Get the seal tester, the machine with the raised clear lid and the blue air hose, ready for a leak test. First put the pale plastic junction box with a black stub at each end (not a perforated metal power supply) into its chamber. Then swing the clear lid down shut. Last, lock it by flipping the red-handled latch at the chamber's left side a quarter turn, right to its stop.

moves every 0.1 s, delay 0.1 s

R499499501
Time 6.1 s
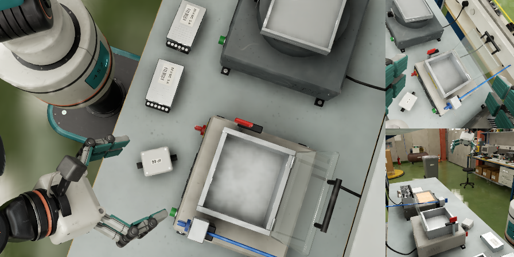C583 R479666251570566525548482414120e402609350

R498507501501500501500
R496519501502501502500
R493531499503502504500
R492541498504502506500
R491547499505502506500
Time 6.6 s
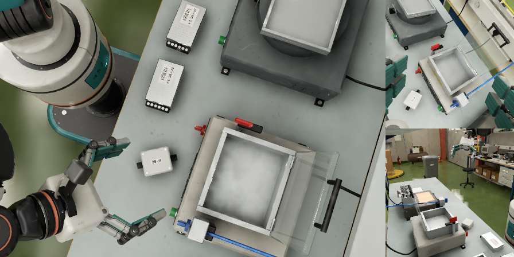C583 R477677251568568527547488413120e402609348

R490548502504503506500
R488548506502505507500
R488546510501506507486
R488546512500507506500
R487545513499508506500
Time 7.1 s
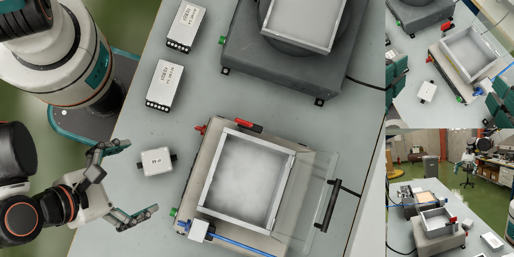C583 R472704253562574525540498408120e404608341

R487545514499508506500
R487544514499508506500
R488540513499507505500
R489535512499506505500
R491526508499505504500
